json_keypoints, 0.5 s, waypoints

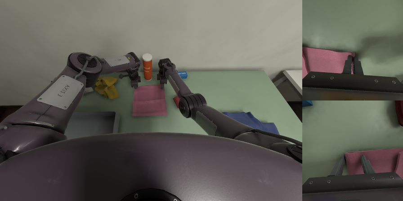R 621 -88 17, -9 0 -100, -99 -6 9, 44. L 603 123 18, 0 0 -100, 100 7 0, 5. Base. Head 0 62. Camera 121 0 697, 47 0 -89, 0 -100 0
{"right": {"points": [631.5, -87.9, 136.8, 653.1, -86.0, 14.4, 588.9, -90.0, 20.1]}, "left": {"points": [602.6, 122.8, 138.5, 614.9, 124.1, 18.5, 590.1, 122.4, 18.5]}, "base": [0.0, 0.0, 0.000], "head": [0.001, 1.082]}

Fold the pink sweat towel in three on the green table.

{"right": {"points": [631.8, -87.5, 134.9, 633.4, -86.8, 14.3, 609.1, -88.3, 16.5]}, "left": {"points": [602.1, 122.6, 135.7, 612.3, 123.8, 15.7, 592.3, 122.5, 15.6]}, "base": [0.0, 0.2, 0.000]}
